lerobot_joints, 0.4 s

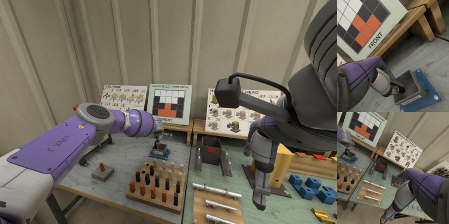R joints 151 29 -82 125 -93 97 -84, 409 -18 1103, 0 0 -100, 100 0 0, 96, tips 15 -12 123, 21 106 124, 4 106 125, -13 107 122. L joints -51 140 50 60 66 -42 61, 700 410 840, 1 22 -97, -93 -35 -9, 10, tips 15 -29 124, 16 -65 125, 7 -43 72, -10 -40 65. Torso joints 361. Base. Camera 187 45 1281, 82 46 -34, 49 -87 0
{"right_j1.pos": 151.0, "right_j2.pos": 29.2, "right_j3.pos": -81.9, "right_j4.pos": 125.5, "right_j5.pos": -92.6, "right_j6.pos": 97.4, "right_j7.pos": -84.3, "right_grip.pos": 100, "right_thumb_x.pos": 15.0, "right_thumb_y.pos": -12.1, "right_thumb_z.pos": 123.1, "right_index_x.pos": 21.1, "right_index_y.pos": 105.7, "right_index_z.pos": 124.2, "right_middle_x.pos": 3.9, "right_middle_y.pos": 106.3, "right_middle_z.pos": 125.3, "right_ring_x.pos": -12.5, "right_ring_y.pos": 106.7, "right_ring_z.pos": 121.6, "left_j1.pos": -50.6, "left_j2.pos": 140.4, "left_j3.pos": 49.7, "left_j4.pos": 60.3, "left_j5.pos": 66.4, "left_j6.pos": -42.1, "left_j7.pos": 60.5, "left_grip.pos": 10, "left_thumb_x.pos": 15.3, "left_thumb_y.pos": -29.0, "left_thumb_z.pos": 124.4, "left_index_x.pos": 15.5, "left_index_y.pos": -64.5, "left_index_z.pos": 125.2, "left_middle_x.pos": 6.5, "left_middle_y.pos": -43.5, "left_middle_z.pos": 72.1, "left_ring_x.pos": -9.8, "left_ring_y.pos": -40.5, "left_ring_z.pos": 65.1, "t1.pos": 360.8, "forward.pos": 0.0, "left.pos": 0.0, "turn_left.pos": 0.0}

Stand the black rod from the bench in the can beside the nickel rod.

{"right_j1.pos": 151.0, "right_j2.pos": 29.2, "right_j3.pos": -81.9, "right_j4.pos": 125.5, "right_j5.pos": -92.5, "right_j6.pos": 97.4, "right_j7.pos": -84.2, "right_grip.pos": 100, "right_thumb_x.pos": 14.9, "right_thumb_y.pos": -12.0, "right_thumb_z.pos": 123.1, "right_index_x.pos": 21.1, "right_index_y.pos": 105.6, "right_index_z.pos": 124.3, "right_middle_x.pos": 3.9, "right_middle_y.pos": 106.3, "right_middle_z.pos": 125.3, "right_ring_x.pos": -12.6, "right_ring_y.pos": 106.7, "right_ring_z.pos": 121.6, "left_j1.pos": -48.7, "left_j2.pos": 139.3, "left_j3.pos": 49.8, "left_j4.pos": 62.0, "left_j5.pos": 67.1, "left_j6.pos": -43.3, "left_j7.pos": 59.6, "left_grip.pos": 11, "left_thumb_x.pos": 15.3, "left_thumb_y.pos": -28.1, "left_thumb_z.pos": 124.4, "left_index_x.pos": 14.3, "left_index_y.pos": -65.5, "left_index_z.pos": 125.7, "left_middle_x.pos": 6.5, "left_middle_y.pos": -43.6, "left_middle_z.pos": 73.9, "left_ring_x.pos": -9.7, "left_ring_y.pos": -40.6, "left_ring_z.pos": 65.8, "t1.pos": 360.8, "forward.pos": 0.0, "left.pos": 0.0, "turn_left.pos": 0.0}
